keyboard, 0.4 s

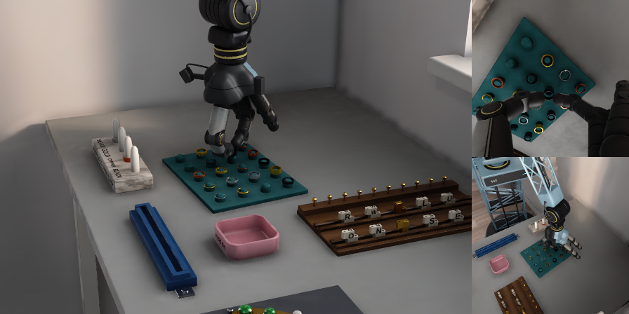R -5 576 1370, 2 100 3, 45 -4 89, 13, tips 0 -22 158, 30 120 161, 0 14 160, -30 120 161. Base. Camera 1390, 0 40 92, 100 0 0

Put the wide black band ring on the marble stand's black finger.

> a61 r32 s28 x4 index 0 -1 1 ring 0 -1 1
